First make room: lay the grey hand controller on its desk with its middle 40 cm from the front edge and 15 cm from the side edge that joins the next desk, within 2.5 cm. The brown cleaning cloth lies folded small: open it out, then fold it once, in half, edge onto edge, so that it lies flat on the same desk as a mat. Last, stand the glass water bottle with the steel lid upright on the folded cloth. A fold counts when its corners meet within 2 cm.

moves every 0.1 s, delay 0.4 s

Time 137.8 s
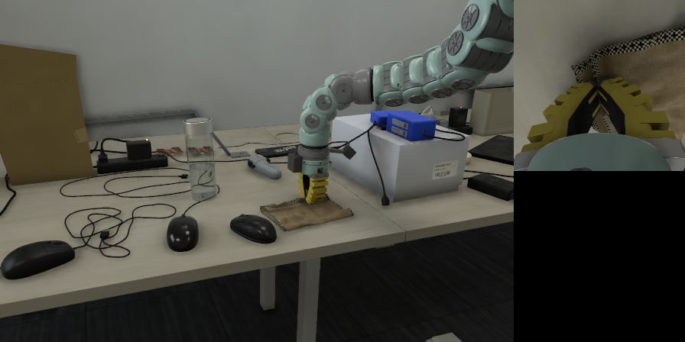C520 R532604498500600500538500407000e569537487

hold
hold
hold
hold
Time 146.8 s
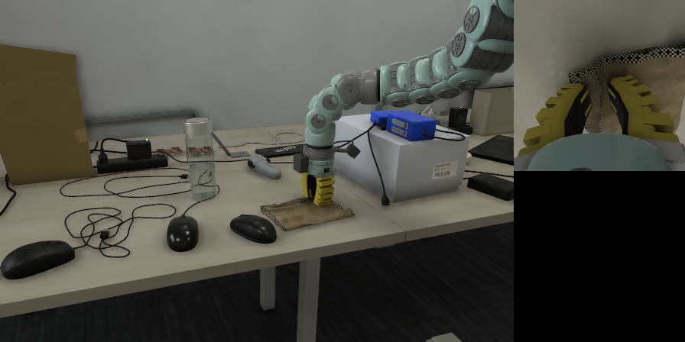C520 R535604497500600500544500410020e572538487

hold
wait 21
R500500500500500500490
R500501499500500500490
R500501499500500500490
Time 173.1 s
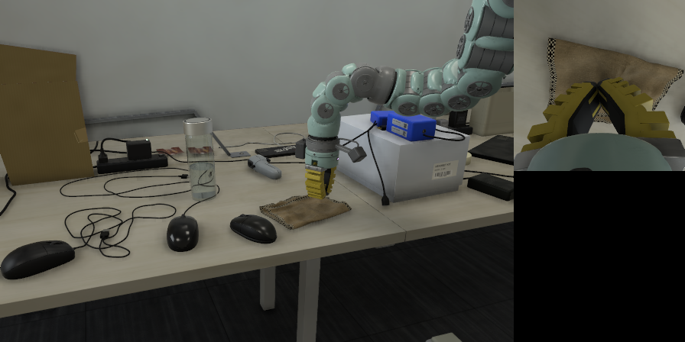C520 R535595484500600501440501420000e575541480

R499511493500514500500
R500515495500508500500
R500518497
R499516499
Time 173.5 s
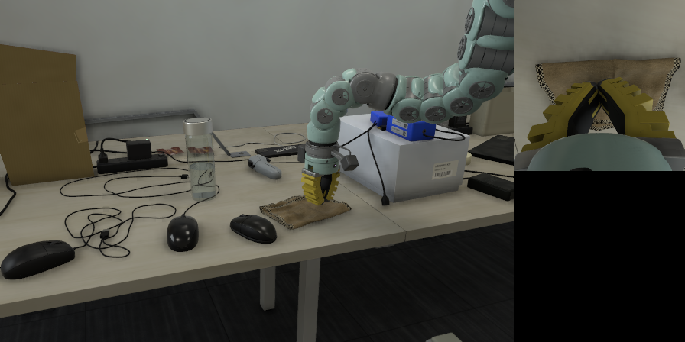C520 R534597481501600501422501437000e574543477

R500510500
hold
hold
hold
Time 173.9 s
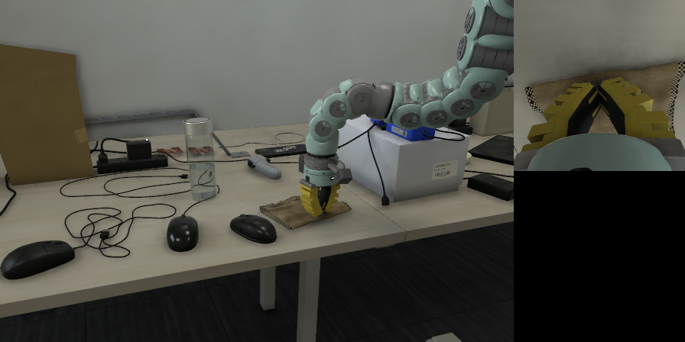C520 R534604479501600500416501446000e573546474

R504501499500500500540
R508500497500500500540
R511500496500500500540
R510500496500500500540
R509500497500500500540
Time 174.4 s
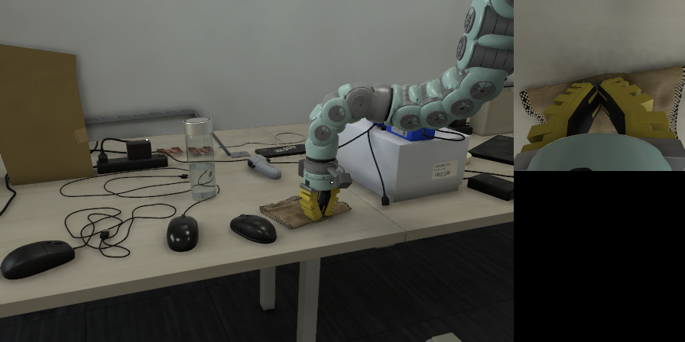C520 R534604479501600500416501445000e573546474

R510500497500500500540
R511501497500500500540
R510501496
R510501496
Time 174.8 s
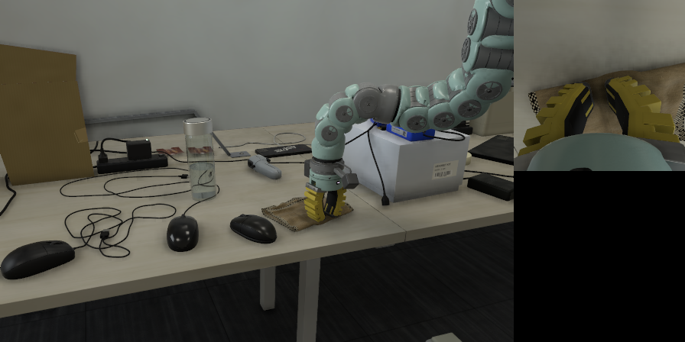C520 R538604478501600501416501445025e578547473

R509501497
R509502500
R507502503e506499505
R506502503
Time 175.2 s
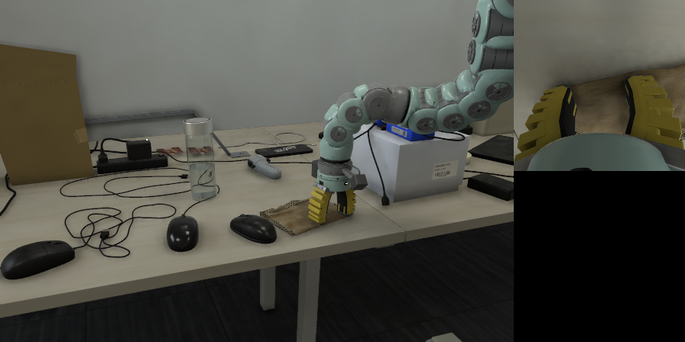C520 R541604477501600501416501445056e581547473

R504501503
R503493502
R502485502
R500477504500499500500
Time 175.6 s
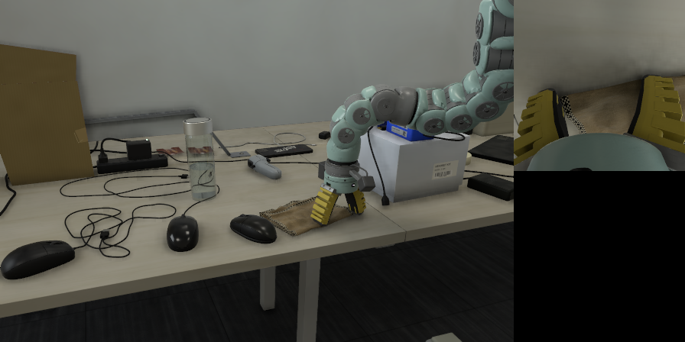C520 R545605477501600501416501445071e585547474

R497474505500496500500e497488510
R493477508500490500500e493485517
R489482510500484500500e489483521
R486486512499481500500e486483521
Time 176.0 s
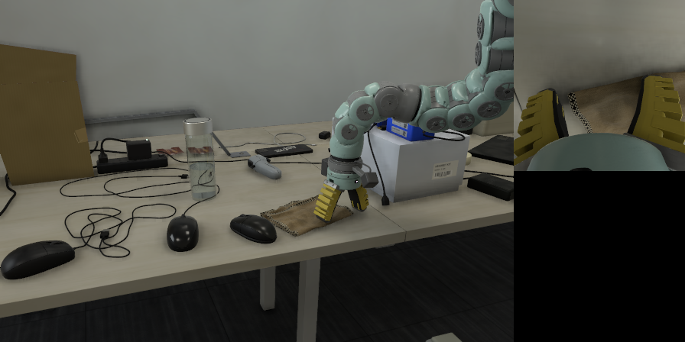C520 R546602478501600501416501445071e586546474

R484487513499480500500e485482520
R484488513500480500500e485481518
R485489513500481500500e485482515
R485489511500482501500e486483512
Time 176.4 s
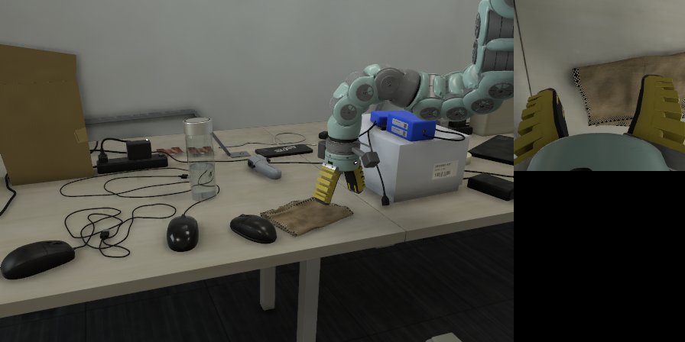C520 R543593481500600501426501433071e582539482

R487490509500485501500e489487508
R493494506500491500500
R498498502
hold
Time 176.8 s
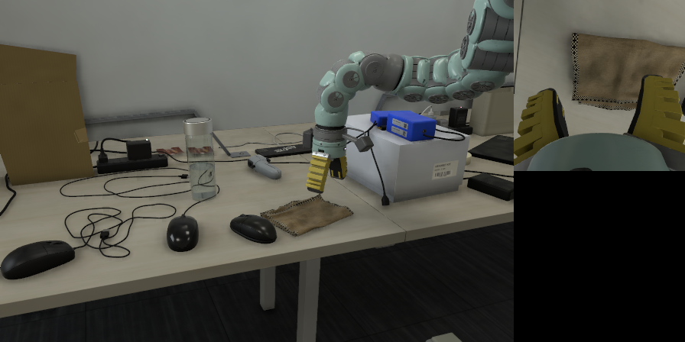C520 R537588486500600500447500415071e576532488

hold
hold
hold
hold
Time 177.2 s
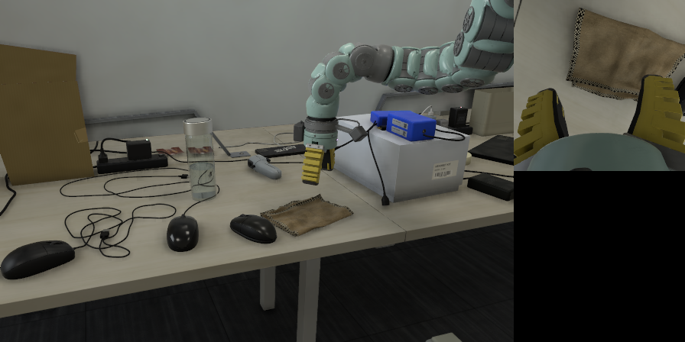C520 R534586488500600500457500410071e575530489

R501502502500493500460
R502505504500486500460
R502507505500482500460
R503507505500481500500
R502507505500480500500
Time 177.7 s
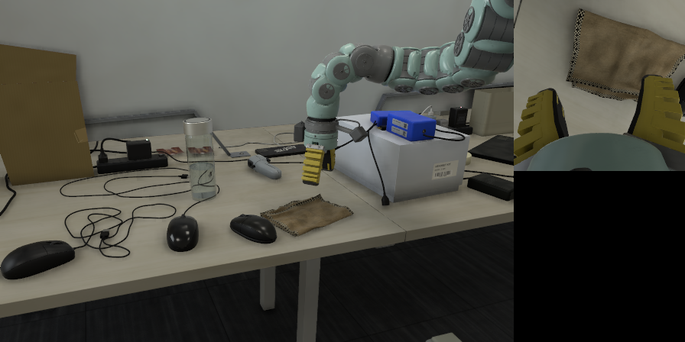C520 R534586488500600500459500409071e575530489

R502507505500480500460
R502507505500480500500
R503507505500480500500
R503508506500480500500
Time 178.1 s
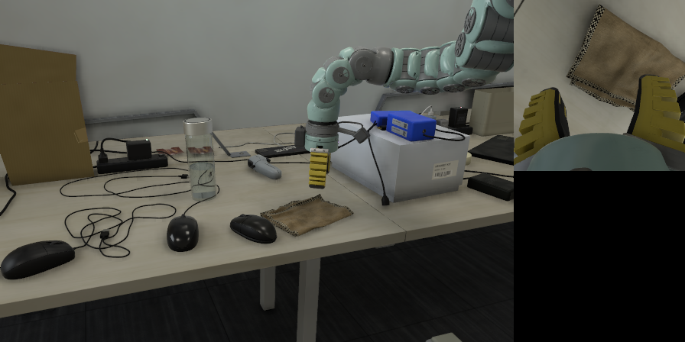C520 R535589490500600500481500402065e575531490

R503508506501480500500
R502507505501480501500
R502506505500480501500
R502506505500481500500e502506499
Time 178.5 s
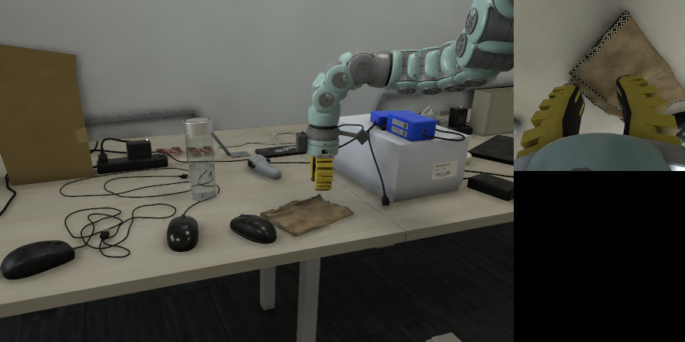C520 R536592492500600500509500400032e576531490

R502507505500481500500e501508498
R502509504500483500500
R502512505501486500500
R501514503500492500500
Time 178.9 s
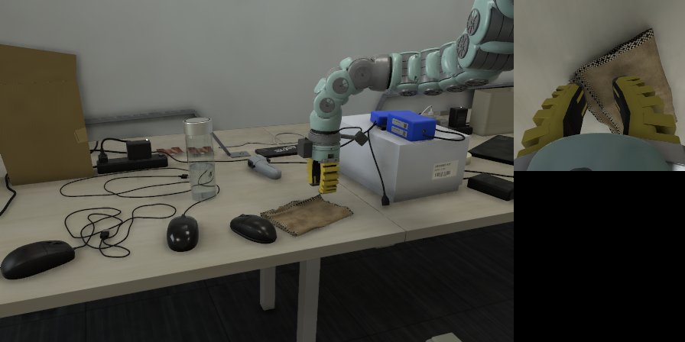C520 R537595495500600500539500408030e576533490

R500516501500497500500
R498515501
R498513502
hold
